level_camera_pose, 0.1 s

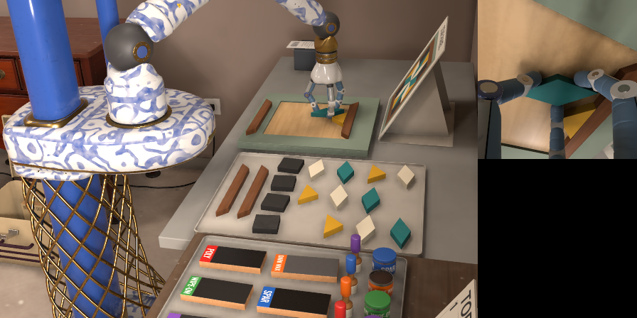R 206 760 1722, 1 100 0, 92 -1 -40, 46, tips 0 -30 147, 27 16 146, -27 15 147. Base. Camera 1594, -3 46 88, 100 7 0
R552690681501600500592499460046t500500500i500500500m500500500 B500500500

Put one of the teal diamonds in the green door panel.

R552690681501600499592499460049t500498500i501501500m499500500
